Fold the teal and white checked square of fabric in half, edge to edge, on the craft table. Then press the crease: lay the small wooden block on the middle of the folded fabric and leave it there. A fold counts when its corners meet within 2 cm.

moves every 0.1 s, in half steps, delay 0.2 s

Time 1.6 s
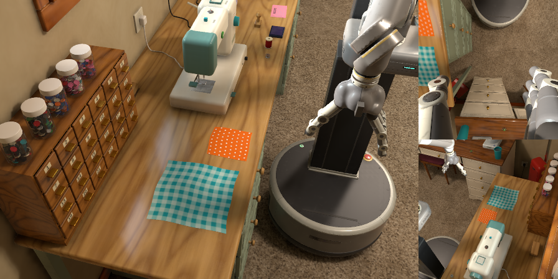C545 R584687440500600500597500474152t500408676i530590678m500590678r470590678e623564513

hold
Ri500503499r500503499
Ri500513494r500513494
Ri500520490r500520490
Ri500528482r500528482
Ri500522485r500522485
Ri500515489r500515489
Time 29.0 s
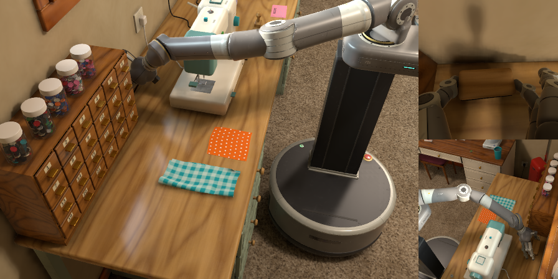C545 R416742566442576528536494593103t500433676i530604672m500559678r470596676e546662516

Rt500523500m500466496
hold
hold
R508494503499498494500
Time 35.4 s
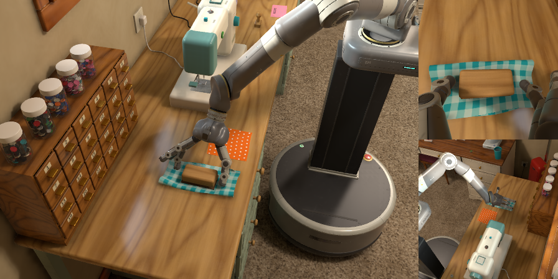C545 R487748462471580447407491537132t500421676i530621660m500576678r470619662e571619487

R500476500m500513500
R502464500t500495501
R502454502t500496500
R501444506t500496499
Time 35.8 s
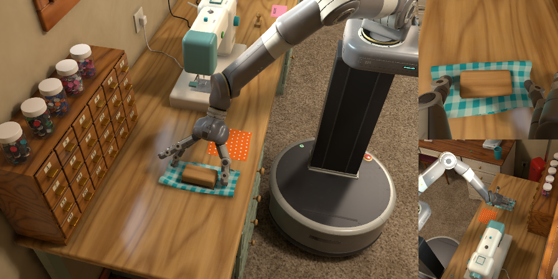C545 R487746462471580447407491537152t500413677i530624657m500588678r470624657e572617488

R501434508
R501430512
R503434514
R503442516
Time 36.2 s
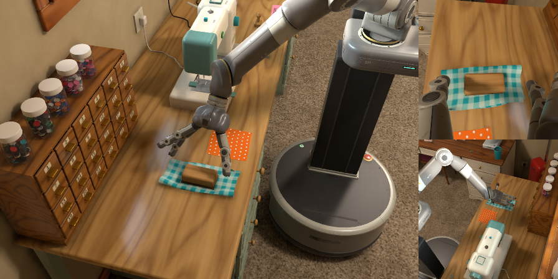C545 R487733463471580447408491537152t500408676i530624657m500591678r470624657e576607490

R505454516
R503466512
R501476510
R500486506
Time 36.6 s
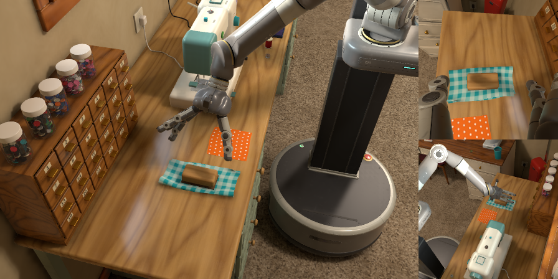C545 R488721466471580447408491537152t500408676i530624657m500591678r470624657e580598494

R500496502
hold
hold
hold
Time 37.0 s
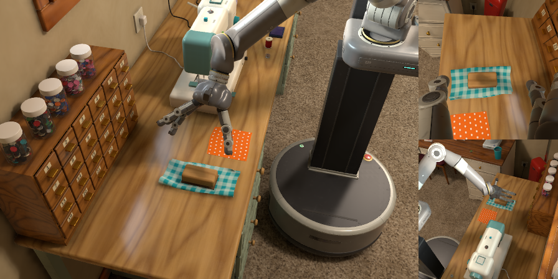C545 R488717468471580447408491537152t500408676i530624657m500591678r470624657e581596495

hold
hold
hold
hold
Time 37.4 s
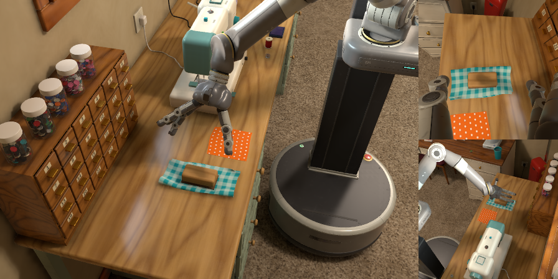C545 R488717468471580447407491537152t500408676i530624657m500591678r470624657e581596495

hold
hold
hold
hold
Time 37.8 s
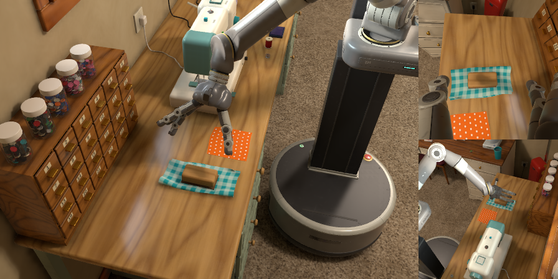C545 R488717468471580447407491537152t500408676i530624657m500591678r470624657e581596495

done
